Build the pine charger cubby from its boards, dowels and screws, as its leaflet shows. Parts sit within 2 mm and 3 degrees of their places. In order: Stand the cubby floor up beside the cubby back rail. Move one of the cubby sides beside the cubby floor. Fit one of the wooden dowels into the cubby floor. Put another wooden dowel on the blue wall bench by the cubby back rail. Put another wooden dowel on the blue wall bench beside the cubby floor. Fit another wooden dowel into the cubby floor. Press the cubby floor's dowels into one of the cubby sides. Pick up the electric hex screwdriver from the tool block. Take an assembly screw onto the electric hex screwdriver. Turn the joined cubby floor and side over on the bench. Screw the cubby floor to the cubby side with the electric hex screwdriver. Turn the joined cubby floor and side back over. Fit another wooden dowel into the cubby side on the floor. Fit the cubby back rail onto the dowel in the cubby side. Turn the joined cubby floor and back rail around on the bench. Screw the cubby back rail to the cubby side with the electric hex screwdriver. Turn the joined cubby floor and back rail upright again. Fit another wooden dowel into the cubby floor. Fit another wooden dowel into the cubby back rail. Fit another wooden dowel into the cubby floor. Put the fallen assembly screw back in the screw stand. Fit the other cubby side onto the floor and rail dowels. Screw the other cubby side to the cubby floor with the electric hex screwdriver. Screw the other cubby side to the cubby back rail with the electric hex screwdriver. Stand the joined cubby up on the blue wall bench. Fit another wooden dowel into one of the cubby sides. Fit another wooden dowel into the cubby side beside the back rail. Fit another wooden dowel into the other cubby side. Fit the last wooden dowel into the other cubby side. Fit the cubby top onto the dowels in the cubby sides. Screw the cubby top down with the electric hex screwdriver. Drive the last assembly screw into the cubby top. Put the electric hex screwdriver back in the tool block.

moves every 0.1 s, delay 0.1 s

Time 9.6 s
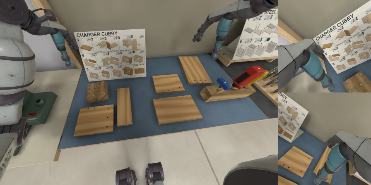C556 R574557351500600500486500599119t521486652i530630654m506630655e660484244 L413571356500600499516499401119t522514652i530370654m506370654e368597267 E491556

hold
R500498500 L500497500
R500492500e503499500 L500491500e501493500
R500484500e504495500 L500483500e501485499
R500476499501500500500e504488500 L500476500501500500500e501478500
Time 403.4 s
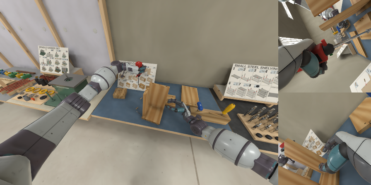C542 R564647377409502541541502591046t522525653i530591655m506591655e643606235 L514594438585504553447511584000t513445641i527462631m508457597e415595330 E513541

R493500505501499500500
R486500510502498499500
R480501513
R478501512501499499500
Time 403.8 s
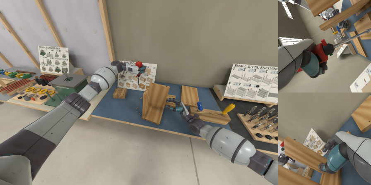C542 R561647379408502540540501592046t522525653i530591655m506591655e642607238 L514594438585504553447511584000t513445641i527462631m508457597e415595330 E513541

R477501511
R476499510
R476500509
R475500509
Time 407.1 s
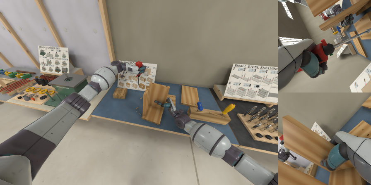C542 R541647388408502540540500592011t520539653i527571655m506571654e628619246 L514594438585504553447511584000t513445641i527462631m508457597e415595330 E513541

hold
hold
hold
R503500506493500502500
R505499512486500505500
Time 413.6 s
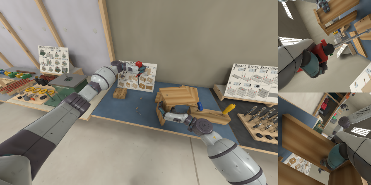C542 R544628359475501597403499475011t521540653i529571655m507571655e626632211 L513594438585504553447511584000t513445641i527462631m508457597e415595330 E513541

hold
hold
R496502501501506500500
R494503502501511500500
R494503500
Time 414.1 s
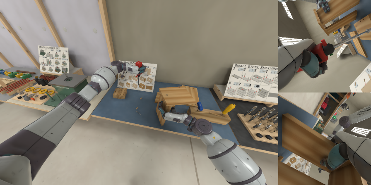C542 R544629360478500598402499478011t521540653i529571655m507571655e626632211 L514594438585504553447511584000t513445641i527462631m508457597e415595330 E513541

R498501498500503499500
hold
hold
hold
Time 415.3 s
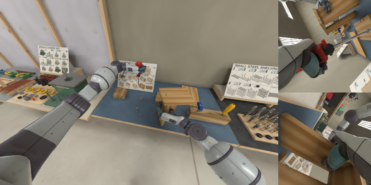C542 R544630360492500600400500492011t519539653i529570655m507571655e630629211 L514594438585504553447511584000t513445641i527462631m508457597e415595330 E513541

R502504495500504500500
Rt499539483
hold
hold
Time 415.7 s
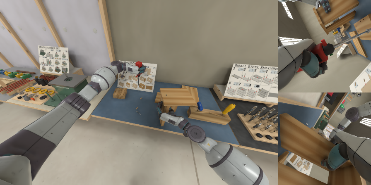C542 R544630359497500600400499497011t518539653i529570655m507571655e634624212 L514594438585504553447511584000t513445641i527462631m508457597e415595330 E513541

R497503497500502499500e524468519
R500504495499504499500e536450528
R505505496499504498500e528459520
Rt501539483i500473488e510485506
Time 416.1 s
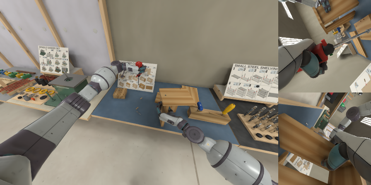C542 R544630359500499600400499500011t518539653i529570655m507571655e642615219 L514594438585503553447511584000t513445641i527462631m508457597e415595330 E513541

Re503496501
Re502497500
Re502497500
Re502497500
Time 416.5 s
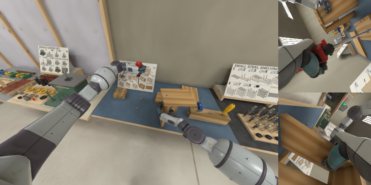C542 R545630359501500600400499501011t518539653i529570655m507571655e644611220 L514594438585504553447511584000t513445641i527462631m508457597e415595330 E513541

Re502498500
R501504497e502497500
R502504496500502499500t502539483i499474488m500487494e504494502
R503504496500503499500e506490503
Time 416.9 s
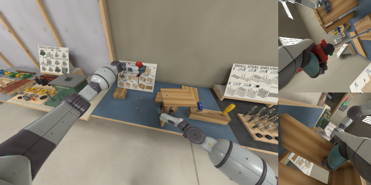C542 R545630359501500600400499501011t518539653i529570655m507571655e644611220 L514594438585504553447511584000t513445641i527462631m508457597e415595330 E513541

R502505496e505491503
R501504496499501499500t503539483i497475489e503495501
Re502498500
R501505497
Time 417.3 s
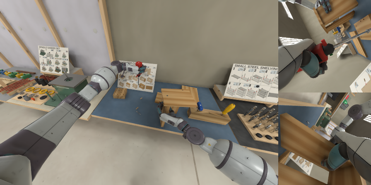C542 R546630359504500600400499504011t518539653i533570655m506571655e645609221 L514594438585504553447511584000t513445641i527462631m508457597e415595330 E513541

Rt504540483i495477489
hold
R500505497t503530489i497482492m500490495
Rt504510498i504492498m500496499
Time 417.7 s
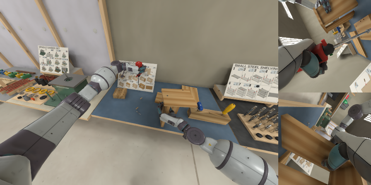C542 R546630358504500600400499504011t515539653i526571655m506571655e645609221 L513594438585504553447511584000t513445641i527462631m508457597e415595330 E513541

R500502498t503499500i508500500m501500500
Ri505500500
Rt502500500i503500500m500501500
Rt502500500i501500500m500501499
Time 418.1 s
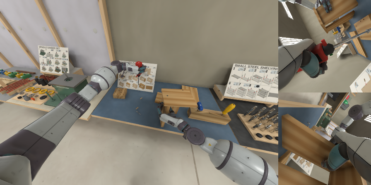C542 R546631358504500600400500504015t516537653i533572655m507573655e645609221 L514594438585503553447511584000t513445641i527462631m508457597e415595330 E513541

Rt501498500i500502500m500503499
Rt502495500i500508499m500507499
Rt503493500i499513499m499510500
Rt503492500i497513499m499511500
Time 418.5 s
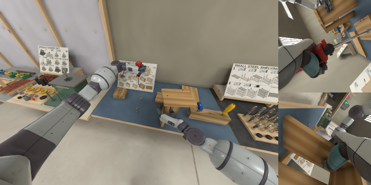C542 R546631358504500600400500504020t518535653i534575655m507576654e645609221 L514594438585504553447511584000t513445641i527462631m508457597e415595330 E513541

Rt502492500i497511500m499510500
Rt501493500i497507500m500508500
Rt500497500
Rt500499500
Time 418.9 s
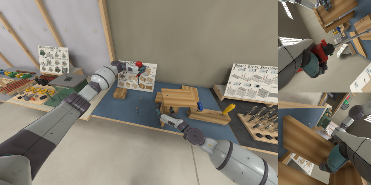C542 R546631358504500600400500504043t521525653i531589655m506589654e645609221 L514594438585504553447511584000t513445641i527462631m508457597e415595330 E513541

hold
hold
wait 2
R500500497e502497499
R499499484e505494491
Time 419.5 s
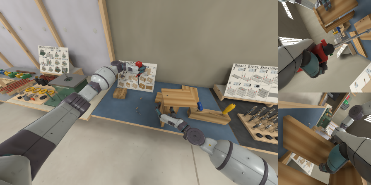C542 R546631358504500600400500504047t521524653i530591655m506591655e645609221 L514594438585504553447511584000t513445641i527462631m508457597e415595330 E513541

R499497469e509491481
R499496460e511489474
R499495459501500501500e510489474
R499495460
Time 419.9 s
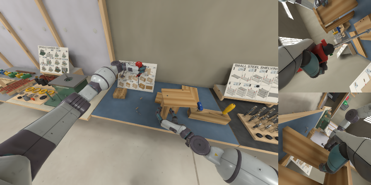C542 R546630345504501600400500504047t521524653i530591655m506591655e648605214 L514594438585504553447511584000t513445641i527462631m508457597e415595330 E513541

R498497463
R499497477
hold
R500500500
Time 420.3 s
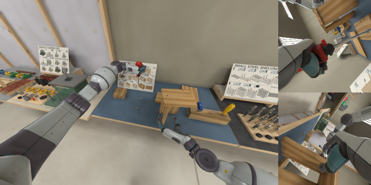C542 R545629333504500600400499504047t521524653i530591655m506591655e652601205 L514594438585503553447511584000t513445641i527462631m508457597e415595330 E513541

hold
hold
hold
L514488486500502501500
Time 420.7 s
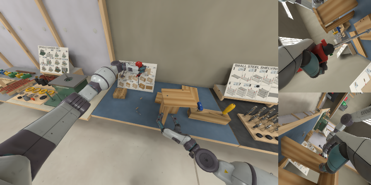C542 R545629333504500600400499504047t521524653i530591655m506591655e652601205 L514594438585504553447511584000t513445641i527462631m508457597e415595330 E513541

L529478474500503501500
L538471466500504501500
L537471466499504501500
L536471467499505500500
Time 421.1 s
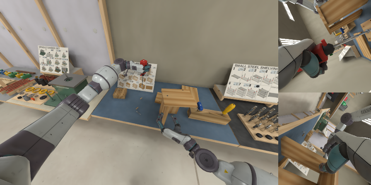C542 R545629333504500600400499504047t521524653i530591655m506591655e652601205 L525586428587504550450511586000t513445641i527462631m508457597e413596329 E513541

L536472467500505500500
L536472467500505500500
L537471467500505501500
L536471467499505501500
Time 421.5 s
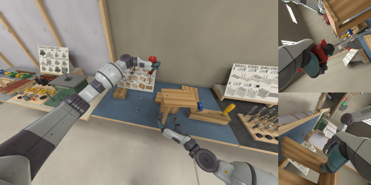C542 R545629333504500600400499504047t521524653i530591655m506591655e652601205 L540575415589504544455511589000t513445641i527462631m508457597e414596329 E513541

L536472466500505501500
L536472467500505500500
L536472468500505500500
L536473468499505501500
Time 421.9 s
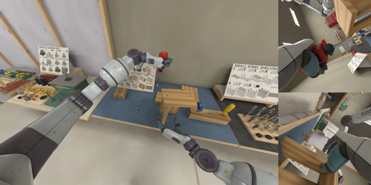C542 R545629333504500600400499504047t521524653i530591655m506591655e652601205 L555563401592504538461511592000t513445641i527462631m508457597e418593332 E513541

L536472467500505501500
L536471467500504501500
L535474468500504500500
L528484474500504500500
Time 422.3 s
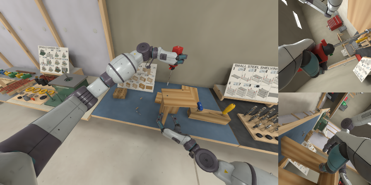C542 R545629333504500600400499504047t521524653i530591655m506591655e651601205 L570552387594504533467511594000t513445641i527462631m508457597e425588335 E513541

L520498481499503501500
L510502491
hold
L499499499
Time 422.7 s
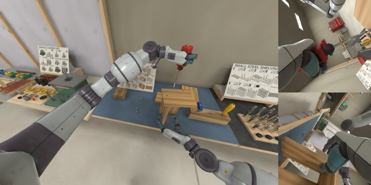C542 R545629333504500600400499504047t521524653i530591655m506591655e651601205 L577550381595505530470511595000t513445641i527462631m508457597e430587336 E513541

hold
R501500496t500499500i500501500m500502500
R506500478t500495500i500505500m500505500
R513500458t500492500i500508500m500508500e513474468
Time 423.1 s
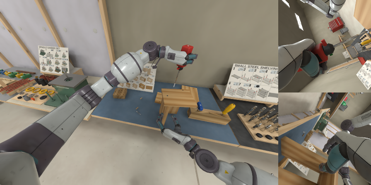C542 R545629332504500600400499504048t521524653i530592655m506592655e652601204 L577550381595505530470512595000t513445641i527462631m508457597e430587336 E513541

R521501449t500490500i500510500m500510500e518460463
R528503457t500489500i500511500m500511500
R534507487t501488500i500511500m500511500
R538509519t501488500i500511500m500511500
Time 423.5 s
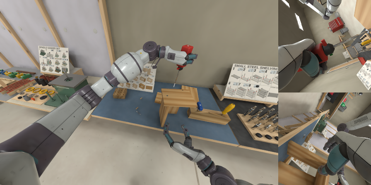C542 R554630315504500600400499504071t521512653i530604655m506604655e658587192 L577550381595504530470511595000t513445641i527462631m508457597e430587337 E513541

R539510540t500488500i500511500m500511500
R535509542t500491500i500509500m500509500
R522505526
R508502509
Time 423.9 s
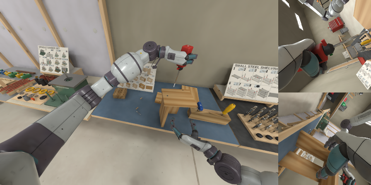C542 R569633328504500600400499504098t521499653i530617655m506617655e660583193 L577551381595505530470512595000t513445641i527462631m508457597e430587336 E513541

hold
hold
hold
hold
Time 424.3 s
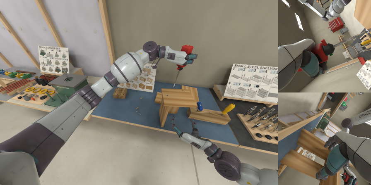C542 R570634329504500600400499504100t521498653i530618655m506618655e660583195 L577550381595504530470511595000t513445641i527462631m508457597e430587336 E513541

hold
R500500500
hold
hold
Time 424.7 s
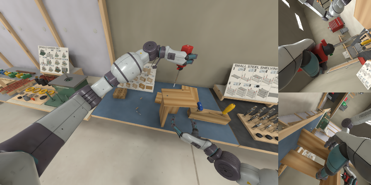C542 R570634329504500600400499504100t521498653i530618655m506618655e660583195 L577550381595505530470512595000t513445641i527462631m508457597e430587336 E513541

hold
R501500519
R501499537499502499500
R501498548
R500499547499502499500
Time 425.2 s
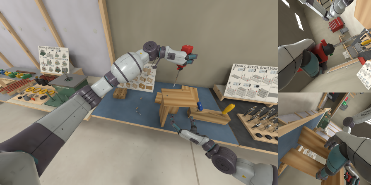C542 R571634337505500600400500505100t521498653i530618655m506618655e658587199 L577550381595505530470511595000t513445641i527462631m508457597e430587337 E513541

R501498544499502499500
R501499540499502499500
R502499536
R502500532
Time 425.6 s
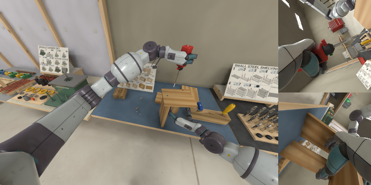C542 R571633355508501600400501508100t521498653i530618655m506618655e654596209 L577550381595505530470512595000t513445641i527462631m508457597e430587336 E513541

R502500520
hold
hold
hold
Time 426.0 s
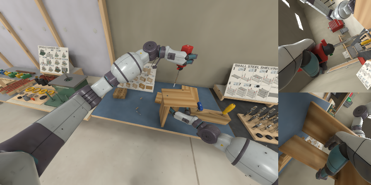C542 R572634363508501600400502508100t521498653i530618655m506618655e652598216 L577550381595505530470512595000t513445641i527462631m508457597e430587336 E513541

hold
hold
R500500507500498499500
R501500514500496499500
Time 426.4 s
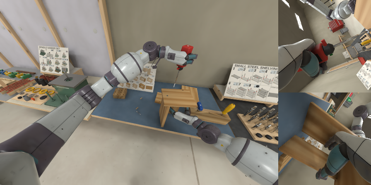C542 R572634363508501600400502508100t521498653i530618655m506618655e652598216 L577550381595505530470512595000t513445641i527462631m508457597e430587336 E513541

R502499518500496499500 L500499500
R501500516
R500500510
hold
